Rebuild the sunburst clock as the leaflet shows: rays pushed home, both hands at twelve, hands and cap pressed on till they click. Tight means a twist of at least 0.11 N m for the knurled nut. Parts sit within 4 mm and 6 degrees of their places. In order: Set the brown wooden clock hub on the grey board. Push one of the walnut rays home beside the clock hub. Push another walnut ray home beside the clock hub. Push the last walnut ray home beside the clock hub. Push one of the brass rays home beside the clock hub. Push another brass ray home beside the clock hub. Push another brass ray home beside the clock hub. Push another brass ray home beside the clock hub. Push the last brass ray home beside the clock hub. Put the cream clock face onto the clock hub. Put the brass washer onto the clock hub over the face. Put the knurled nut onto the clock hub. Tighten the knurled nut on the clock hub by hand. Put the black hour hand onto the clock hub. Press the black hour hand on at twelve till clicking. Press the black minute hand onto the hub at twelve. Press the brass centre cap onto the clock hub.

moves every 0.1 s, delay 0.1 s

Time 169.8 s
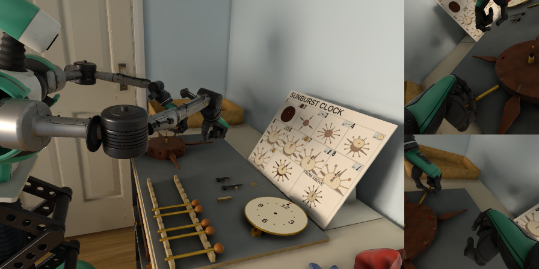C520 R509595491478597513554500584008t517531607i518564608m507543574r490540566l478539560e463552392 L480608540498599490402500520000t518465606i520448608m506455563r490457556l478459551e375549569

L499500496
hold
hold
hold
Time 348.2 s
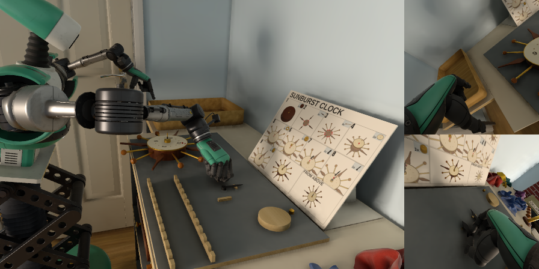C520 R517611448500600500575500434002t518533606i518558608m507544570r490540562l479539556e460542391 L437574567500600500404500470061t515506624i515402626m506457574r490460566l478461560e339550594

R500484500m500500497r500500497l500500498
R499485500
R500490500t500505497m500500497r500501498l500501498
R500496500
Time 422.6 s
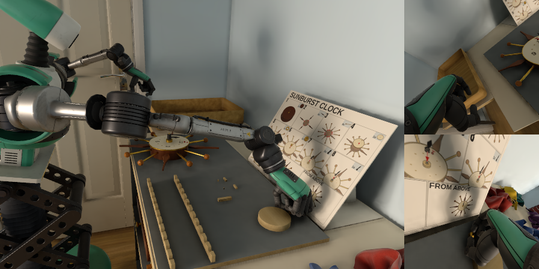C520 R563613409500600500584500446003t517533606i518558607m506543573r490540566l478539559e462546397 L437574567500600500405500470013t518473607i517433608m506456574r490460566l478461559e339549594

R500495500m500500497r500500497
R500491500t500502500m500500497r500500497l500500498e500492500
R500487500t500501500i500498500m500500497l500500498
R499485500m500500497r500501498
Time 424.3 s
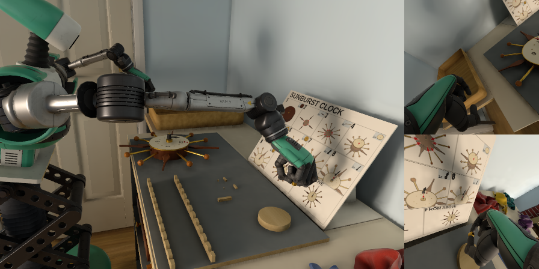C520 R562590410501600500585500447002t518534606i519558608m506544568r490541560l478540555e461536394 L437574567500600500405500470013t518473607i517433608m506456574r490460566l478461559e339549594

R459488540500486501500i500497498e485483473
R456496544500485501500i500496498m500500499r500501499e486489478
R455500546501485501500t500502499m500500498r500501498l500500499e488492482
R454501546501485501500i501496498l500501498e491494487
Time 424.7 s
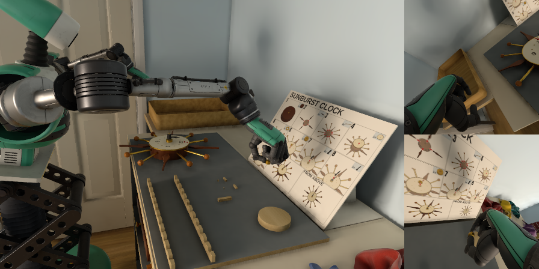C520 R546585427501600500593499464002t518534606i518558608m506544567r490541560l478540554e455529385 L437574567500600500405500470013t518473607i517433608m506456574r490460566l478461559e339548594

R454501546501485501500t501503499i501496498m500500497r500501498e494495492
R454500546500485501500r500501498l500501498e496495496
R454499546500485501500t501504499i501495498m500501498e498496499
R454500546501485501500m500501498r499501498e500496503
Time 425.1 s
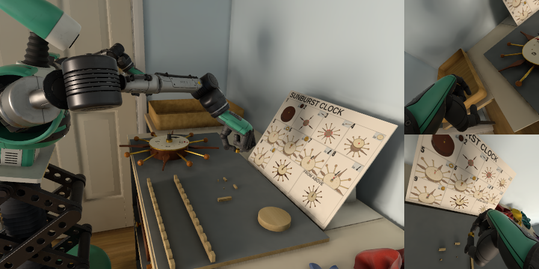C520 R526585448501600500599499487002t518534606i519557608m506544564r490542557l478542552e452526381 L437574567500600500405500470013t518473607i517433608m506456574r490460566l478461559e339549594

R454501546501485501500e501494506
R455501546500484501500e503492511
R454500546500484501500e504492513
R454500546501485501500e505492517
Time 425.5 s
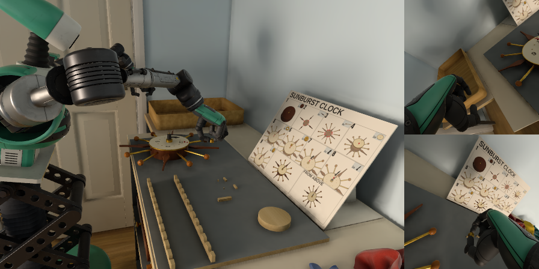C520 R510585465501600500600499506002t518534607i519557608m506545563r489543556l478542552e452524384 L438574567500600500405500470013t518473607i517433608m506456574r490460566l478461559e339549594

R454500545501485501500i500496498e506493520
R455500545501485501500t500504498m500500501e506492523
R455500545500485500500i500497499r500500501e507493527
R455500545500485500500t500503498m500499502r500499501l501500501e507494530
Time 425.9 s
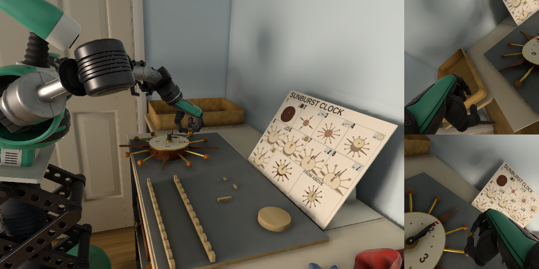C520 R491585484500600501596500526002t518534607i518557608m506545563r489543556l478542552e455520392 L438574567500600500405500470013t518473607i517433608m506456574r490460566l478461559e339549594

R458499542501486500500t500502499i500498499m500499502r500499502l501499501e505493530
R464500536501488501500t500503499i501497499m500499503l501499502e504495527
R475505524501492501500i501496498m500500502e503498520
R487510512500496501500i501497498r500500501
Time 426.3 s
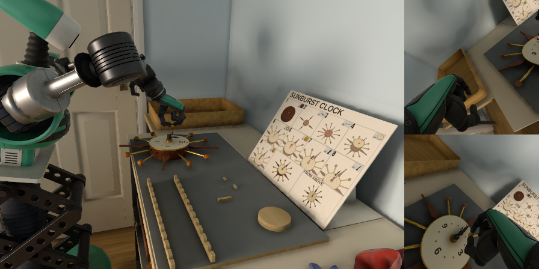C520 R476586500500600501590500544002t518534606i519558608m506544566r490542558l478541553e457518404 L437574567500600500405500470013t518473607i517433608m506456574r490460566l478461559e339549594

R496507504t500502499m500500501
R499503501501499500500r500500501l500500501
Ri500497499m500500501
R500499499
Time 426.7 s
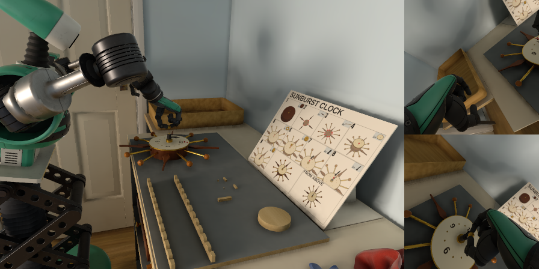C520 R474588502500600501589499546002t518534607i519557608m506544567r490542559l478541554e458518407 L438574567500600500405500470013t518473607i517433608m506456574r490460566l478461559e339549594

hold
hold
R500500500
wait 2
R500504501
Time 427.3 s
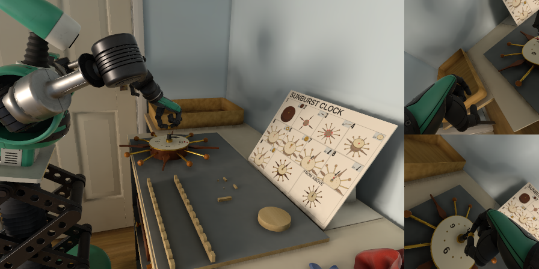C520 R474588502500600502589499546002t518534607i518557608m507544567r490542560l478541554e458518407 L437574567500600500405500470013t518473607i517433608m506456574r490460566l478461559e339549594

R500508502501500500500
R500510501
R500508500501500499500
R500505500
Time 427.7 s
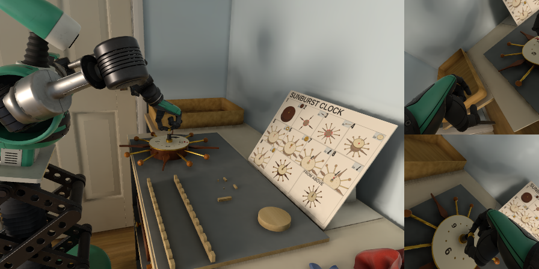C520 R474591502500600502589499546002t518534607i518557608m507544567r490542560l478541554e459520407 L437574567500600500405500470013t518473607i517433608m506456574r490460566l478461559e339549594

hold
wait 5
R500501500
R500502499500500501500
R500504499
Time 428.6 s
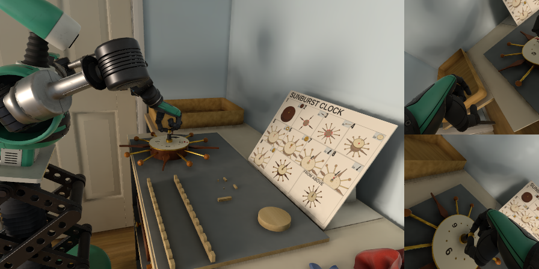C520 R474592503501600503589498546002t518534607i518557608m507544567r490542560l478541554e459520407 L437574567500600500405500470013t518473607i517433608m506456574r490460566l478461559e339549594

R500504500
hold
hold
hold
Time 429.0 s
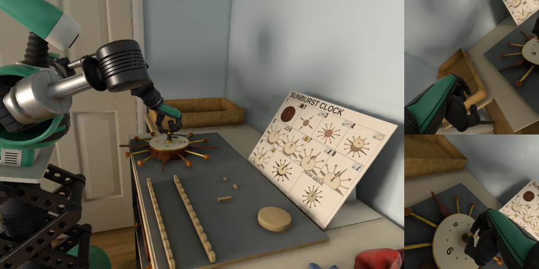C520 R474594503500600503589499546002t518533607i518557608m507544567r490542560l478541554e460521408 L437574567500600500405500470013t518473607i517433608m506456574r490460566l478461559e339549594

hold
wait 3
Rt500505497i501495497m500500501r500499501
Rt501508496i502492496m500500499r500500499
R500501499t501510495i502491495m500500498r500501498l501500498
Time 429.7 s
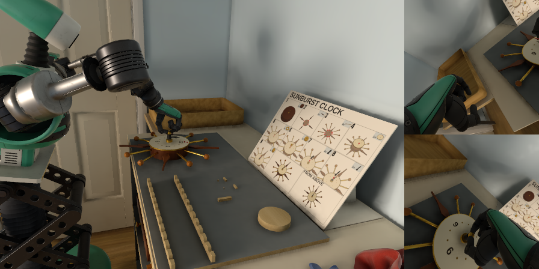C520 R474594503500600503589499546002t518534606i519557608m507544568r490541560l478541554e460521408 L437574567500600500405500470013t518473607i517433608m506456574r490460566l478461559e339549594

R500503500i502491495m500500497r500501497l501501498
R500504500t501511495m500500497
R500505500r500501498l500501498
R500506500t502512494i501489494m500501498
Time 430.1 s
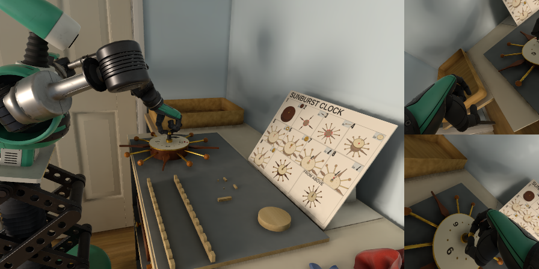C520 R474594502500600503589499546001t517534606i520557607m507544564r490542558l479541552e460522408 L437574567500600500405500470013t518473607i517433608m506456574r490460566l478461559e339549594

R500507500t503514492i501487493
Rt503516491i501486492
R500506500t503518490i501484491
Rt504520488i502482489
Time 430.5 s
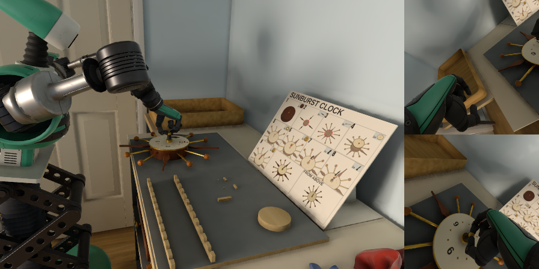C520 R474595503500600503589498546002t516534606i520557607m507545563r490543556l478542551e460522408 L437574567500600500405500470013t518473607i517433608m506456574r490460566l478461559e339549594

Rt504521487i503481488r500500499
hold
Rt504521488
hold
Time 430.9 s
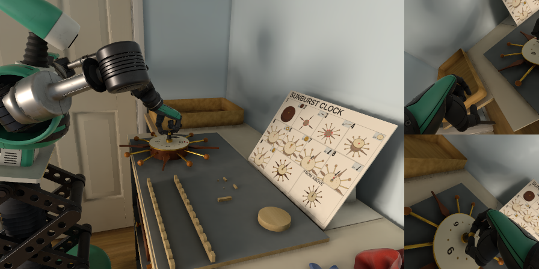C520 R474595503500600503589498546002t516534606i519557607m507545563r490543556l478542551e460522408 L437574567500600500405500470013t518473607i517433608m506456574r490460566l478461559e339549594

R500504500
R500501500
R500499500
R500497499
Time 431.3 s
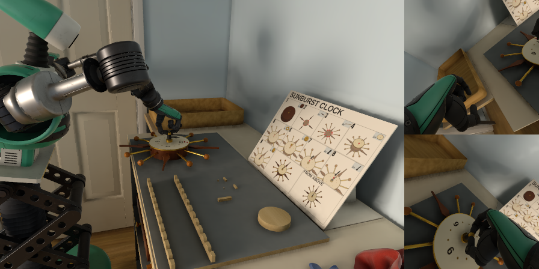C520 R474594503500600503589499546002t517534607i519556608m507545563r490543556l478542551e460522408 L437574567500600500405500470013t518473607i517433608m506456574r490460566l478461559e339549594

Rt505521486
hold
hold
R500498500t502512494i501490494
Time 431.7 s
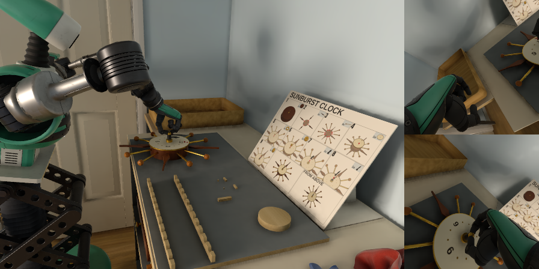C520 R474594502500600503589499546002t517534607i519556608m507545563r490543556l478542551e460522407 L437574567500600500405500470013t518473607i517433608m506456574r490460566l478461559e339549594

Rt499500500i500499500
R500499500t500499500i501501500
Rt500498500i501502500
Rt500498500i500502500
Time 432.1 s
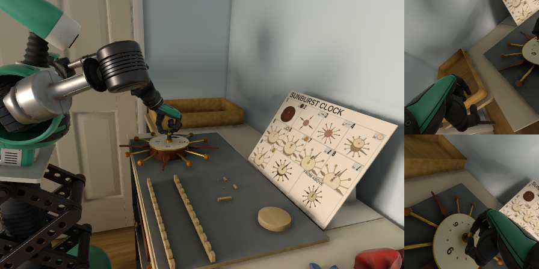C520 R474594503500600503589499546004t517533608i519558609m507545563r490543556l478542551e460522407 L437574567500600500405500470013t518473607i517433608m506456574r490460566l478461559e339549594

Rt500497499i500503499
Rt500491499i499509499m500499504r500499504l501498502
Rt499487500i498514499m500499506l501497503
Rt498485503i497517499r500498507l501498505
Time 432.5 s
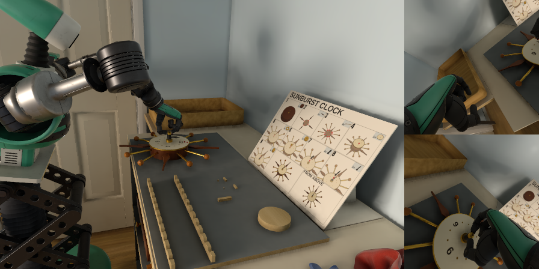C520 R474594503500600503589499546012t517527607i519564608m507544565r490542557l478541552e460522407 L437574567500600500405500470013t518473607i517433608m506456574r490460566l478461559e339549594

Rt497485510i497517508m500500506l500499503
Rt498486514i498517516m500500505r500500504l500500502
Rt501484514i499516516m500500505r500500502l500500502
Rt504481508i500517509r500500502
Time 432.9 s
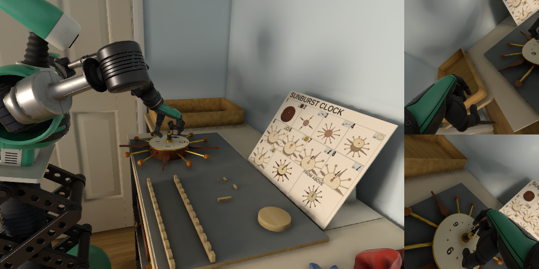C520 R474594503500600503589499546046t514505621i515590623m507544573r490541564l479539556e460522407 L437574567500600500405500470013t518473607i517433608m506456574r490460566l478461559e339549594

Rt502484502i501512502
Rt499490500i500511499r500500502l500500502
Rt498494499r500499501
Ri500504499
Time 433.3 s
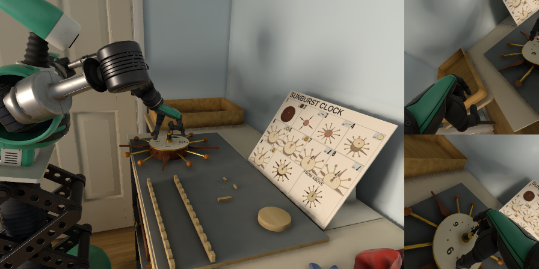C520 R474594503500600503589499546070t515489623i515604624m507544574r490541566l478539559e460522407 L437574567500600500405500470013t518473607i517433608m506456574r490460566l478461559e339549594

hold
hold
Rl501500501
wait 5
R500500500
hold
R500501500
hold
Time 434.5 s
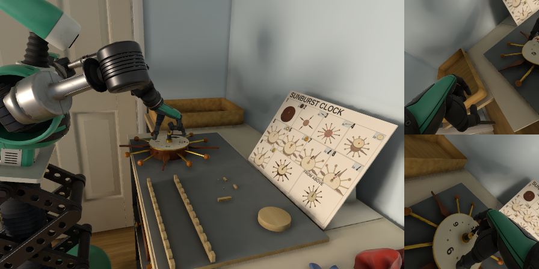C520 R474594503500600503589499546072t515488623i515606624m507544574r490540566l479539560e460522408 L437574567500600500405500470013t518473607i517433608m506456574r490460566l478461559e339549594

hold
R500495499e498495498
R500487499e496491497
R500479498
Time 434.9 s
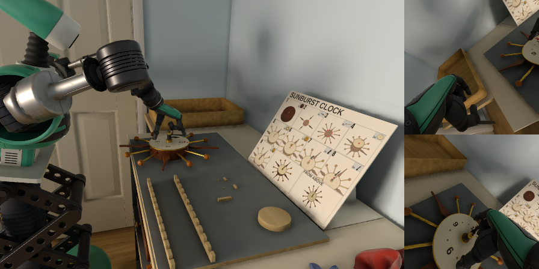C520 R474593502500600503589499546072t515488623i515606624m507544574r490540566l479539560e460521407 L437574567500600500405500470013t518473607i517433608m506456574r490460566l478461559e339549594

R500476494
R501474484
R503474471
R504476460500501500500e486498456
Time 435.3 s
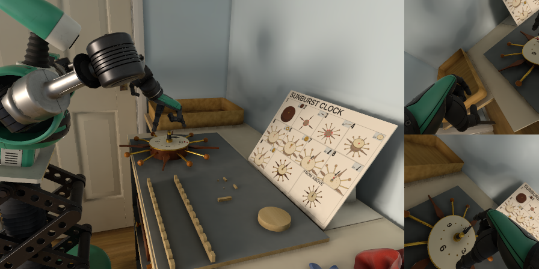C520 R474583498500600503589499546072t515488623i515606624m507544574r490540566l479539560e457518403 L437574567500600500405500470013t518473607i517433608m506456574r490460566l478461559e339549594

R505480453500502500500e482501452
R505486448499504500500e479505450
R505491444498506500500
R505495442498507501500
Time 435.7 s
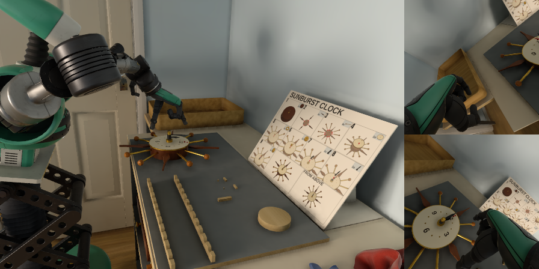C520 R476576479501600503590498543072t515488623i515606624m507544574r490540566l479539560e450518384 L437574567500600500405500470013t518473607i517433608m506456574r490460566l478461559e339549594

R505497440498507501500
R505498443498506501500
R505498447498506500500
R504498458498505500500
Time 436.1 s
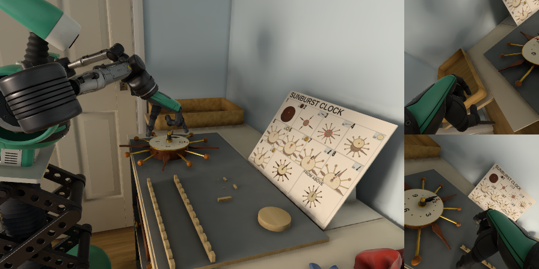C520 R478575453500600502594499533072t515488623i515606624m507544574r490540566l479539560e435532360 L437574567500600500405500470013t518473607i517433608m506456574r490460566l478461559e339549594

R503498471499504500500
R502499484
R501500493
R500500498
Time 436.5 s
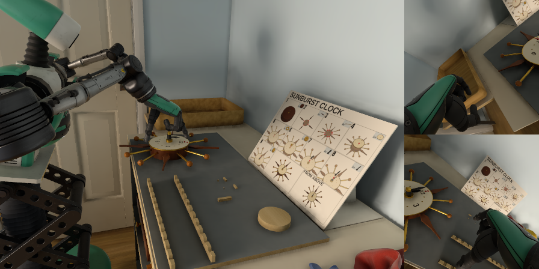C520 R478574445500600501595499530072t515488623i515606624m507544574r490540566l479539560e429538355 L437574567500600500405500470013t518473607i517433608m506456574r490460566l478461559e339549594

R500500500499500500500
hold
hold
hold
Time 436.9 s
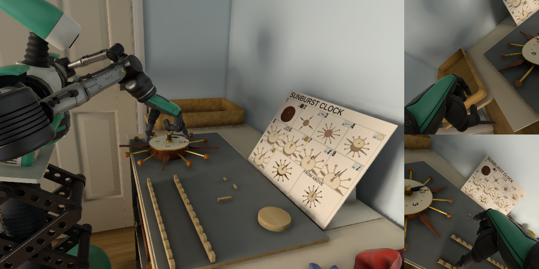C520 R478574444500600500595499530072t515488623i515606624m507544574r490540566l479539560e429537355 L437574567500600500405500470013t518473607i517433608m506456574r490460566l478461559e339549594

hold
hold
hold
hold
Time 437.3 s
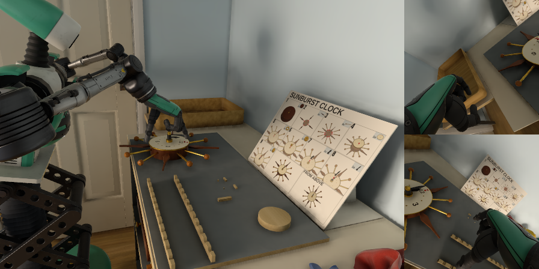C520 R478574444500600500595500530072t515488623i515606624m507544574r490540566l479539560e429537355 L437574567500600500405500470013t518473607i517433608m506456574r490460566l478461559e339549594

hold
hold
hold
hold
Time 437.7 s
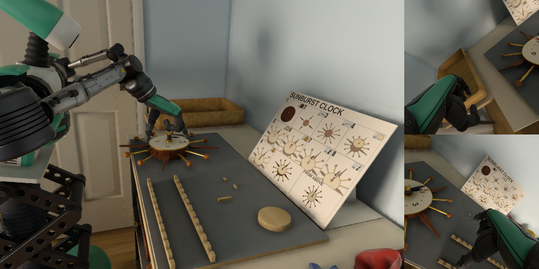C520 R478574444500600500595500530072t515488623i515606624m507544574r490540566l479539560e429537355 L437574567500600500405500470013t518473607i517433608m506456574r490460566l478461559e339549594

done
